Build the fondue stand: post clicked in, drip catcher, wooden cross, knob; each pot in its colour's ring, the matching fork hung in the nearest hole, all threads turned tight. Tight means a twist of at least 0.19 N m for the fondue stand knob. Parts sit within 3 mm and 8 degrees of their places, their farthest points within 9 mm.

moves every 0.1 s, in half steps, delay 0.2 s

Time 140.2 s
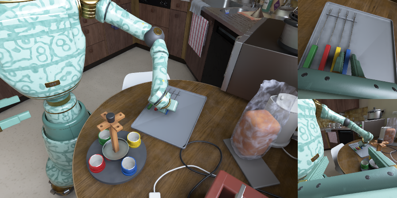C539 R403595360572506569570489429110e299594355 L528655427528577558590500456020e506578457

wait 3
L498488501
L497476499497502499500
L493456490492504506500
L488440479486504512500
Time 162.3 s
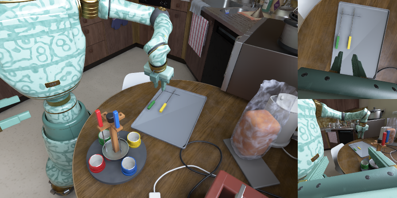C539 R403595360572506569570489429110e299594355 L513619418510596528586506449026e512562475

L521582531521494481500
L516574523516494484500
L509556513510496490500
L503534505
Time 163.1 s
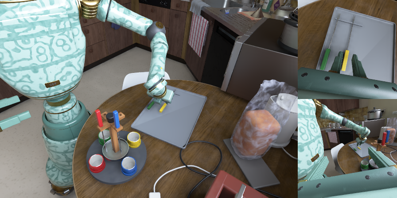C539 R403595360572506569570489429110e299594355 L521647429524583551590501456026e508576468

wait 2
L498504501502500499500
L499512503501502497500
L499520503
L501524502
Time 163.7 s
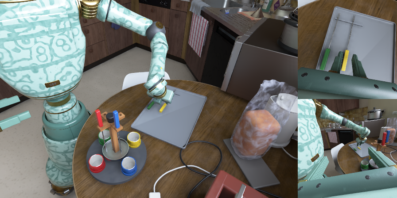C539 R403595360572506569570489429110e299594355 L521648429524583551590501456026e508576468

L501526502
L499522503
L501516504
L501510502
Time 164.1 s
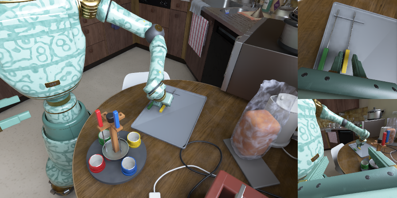C539 R403595360572506569570489429110e299594355 L521653430525582551589500455026e507579468

L500506500
hold
hold
L498498501500500500474
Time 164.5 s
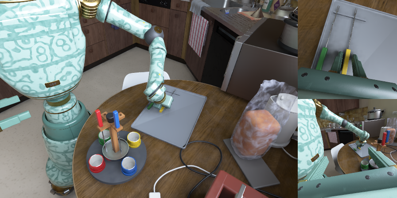C539 R403595360572506569570489429110e299594355 L522656430526582550589500455026e506580467

hold
hold
hold
hold
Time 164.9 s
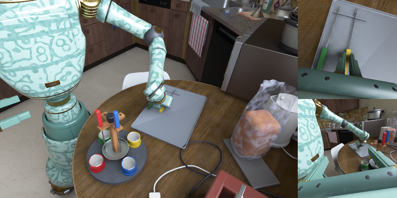C539 R403595360572506569570489429110e299594355 L521656430526582550589500455011e506580467

hold
L502488499
L501474497498500501500
L494456492493500507500
L489442483486502512500
L481434472480504516500
L475434464476506521500
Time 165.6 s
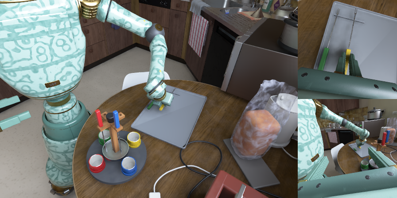C539 R403595360572506569570489429110e299594355 L521651429524584548589501455011e507577469

L472434459474508522500
L468434454472506524500
L466432450472506524500
L466430450472506524500
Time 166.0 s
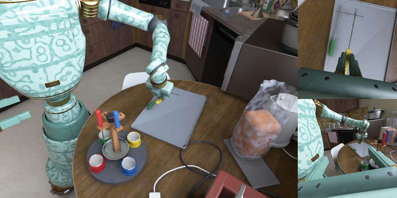C539 R403595360572506569570489429110e299594355 L516636421513594531586505450011e510569474

L466430450472506524500
L468430449471506522500
L465430449471508522500
L464430447472508524500
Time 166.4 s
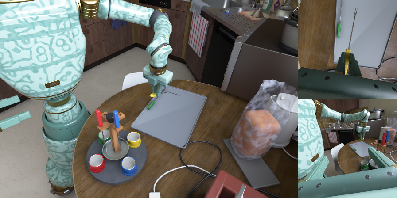C539 R403595360572506569570489429110e299594355 L508621410497599510583508444011e511564476

L464430447472506524500
L464430447471506522500
L462428448471508522500
L461428447472508524500
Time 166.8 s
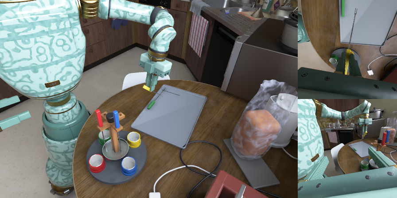C539 R403595360572506569570489429110e299594355 L501605398480597489578509438011e512562475

L461428442472506524500
L461428442472506524500
L460426445471506522500e497514468
L460428445471506522500
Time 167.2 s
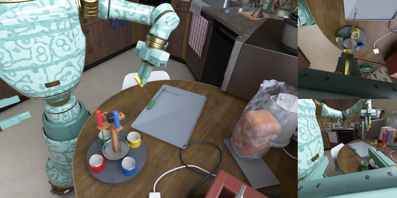C539 R403595360572506569570489429110e299594355 L492589386463588470573508432011e512561471

L461434447471506522500
L466440450471508522500
L471450457474506522500
L474462465478504517500
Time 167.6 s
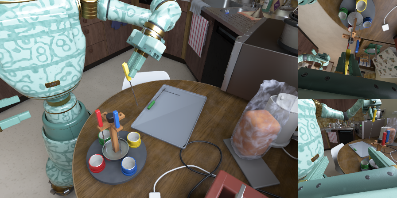C539 R403595360572506569570489429110e299594355 L484573373448572455568504427011e512564463

L480480475485504510500
L487492485492502506500
hold
hold
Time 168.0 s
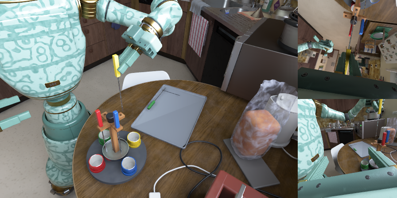C539 R403595360572506569570489429110e299594355 L478565365437557447564500424011e510568458

L500500500
hold
hold
hold
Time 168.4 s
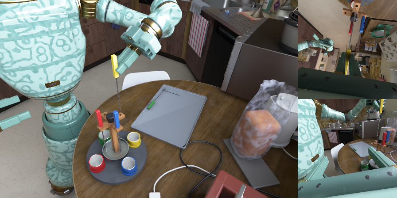C539 R403595360572506569570489429110e299594355 L478565364437556446565500424011e510568457

L499502503
L498506501
L498510501
L497512502
L498512501
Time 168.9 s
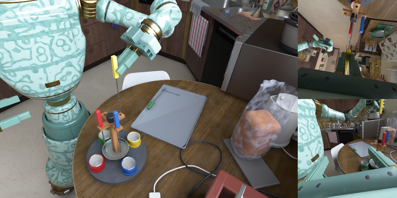C539 R403595360572506569570489429110e299594355 L478565364437556446565500424011e510569457

L498512501
L498508501
L501504502
L501502502
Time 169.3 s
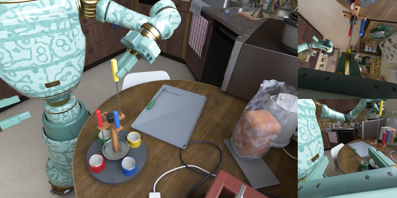C539 R403595360572506569570489429110e299594355 L477568364437556446564500424011e509570458

hold
hold
L498504501
L498510501
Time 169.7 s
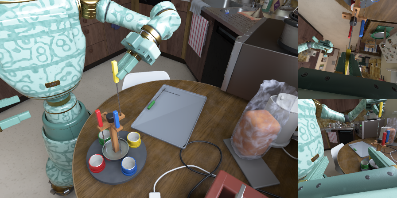C539 R403595360572506569570489429110e299594355 L477569364437556446565500424011e509571458

L500516500
L500526500
L498538501
L498546501
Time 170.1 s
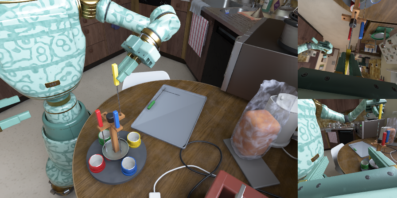C539 R403595360572506569570489429110e299594355 L477572364437556446565500424011e509572459

L500556500
L500564500
L500568500
L502566499
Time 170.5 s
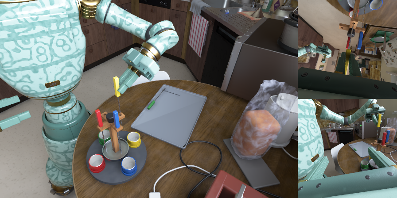C539 R403595360572506569570489429110e299594355 L477584364437556447564500424011e507577461

L502558499
L500550500500500500500
L498536501
L499522503
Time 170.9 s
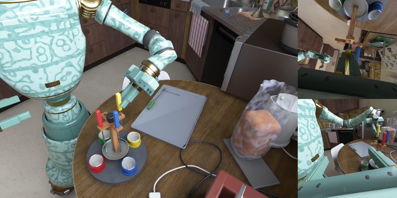C539 R403595360572506569570489429110e299594355 L478598364437556447564500423011e504583463

L501512502
L500508500
hold
hold
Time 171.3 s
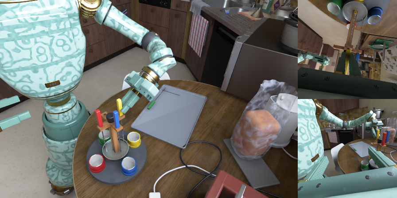C539 R403595360572506569570489429110e299594355 L478603364437556446565500424011e503586463

L498500501500500500515
hold
hold
hold
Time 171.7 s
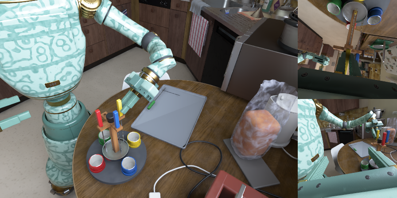C539 R403595360572506569570489429110e299594355 L478603364437556446565500424024e502586463

L501498502
L506492505
L513488513
L525484526507498495500
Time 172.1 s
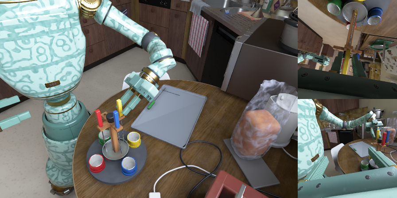C539 R403595360572506569570489429110e299594355 L478603364437556447564500424026e502586463

L533484538512498489500
L534492547519496485500
L530504552525494480500
L527512554528494476500
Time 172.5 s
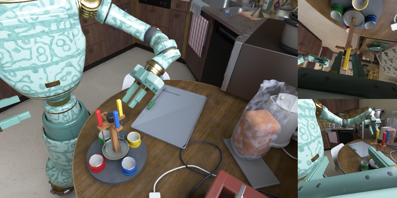C539 R403595360572506569570489429110e299594355 L484600370441562449566501425026e505582467

L523520555528494476500
L521526556528494476500
L521530559529494478489
L520534561529494478500
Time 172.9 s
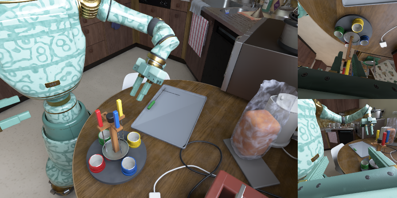C539 R403595360572506569570489429110e299594355 L489604382455581461570505429026e509573474

L519536564528494476500
L519538564526494478500
L519540564529494478500
L519540560529494478500
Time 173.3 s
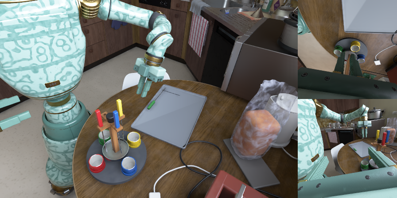C539 R403595360572506569570489429110e299594355 L494611396472594478575507434015e510568479

L517536554528494476500
L517536554528494476500
L517536554529494478500
L517538554529494478500
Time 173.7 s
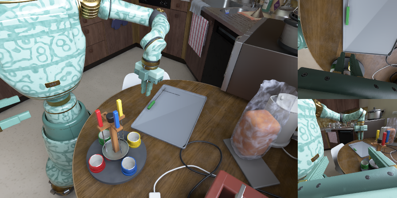C539 R403595360572506569570489429110e299594355 L498619408487599496579508439015e510566482

L516538552528494476500
L515540550528494476500
L514538549529494478500
L514538546529494478500
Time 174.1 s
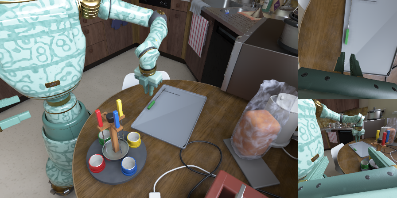C539 R403595360572506569570489429110e299594355 L502628420504598517583506445015e510567481

L514540541526494478500
L512544535526494478500
L507548529525494480500
L504540517515496487500
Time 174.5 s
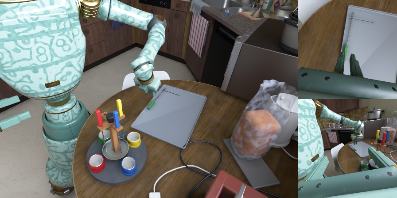C539 R403595360572506569570489429110e299594355 L505638431520589540587503450015e509571477

L501528509505500494500
L501514504
L500504500500500500500
hold
